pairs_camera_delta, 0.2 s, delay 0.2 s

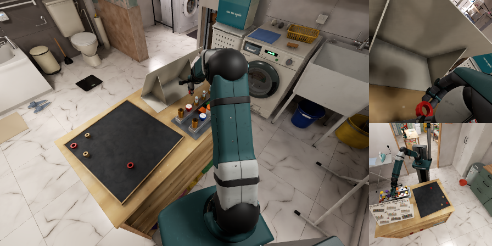R 40 -187 969, 0 62 78, -11 -78 62, 23, tips 16 27 124, 24 64 125, 6 65 125. Base. Head -18 52. Camera 778, 0 -62 -79

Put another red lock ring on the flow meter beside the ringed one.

position x=+90 y=-51 z=+23 rotation rx=+0.1 ry=+4.6 rz=+5.8 grip=-15 thumb thumb_x=+2 thumb_y=+17 thumb_z=-5 index index_x=-1 index_y=-9 index_z=-3 middle middle_x=+0 middle_y=-8 middle_z=-3 | base forward=+0 left=+0 turn_left=+0.0
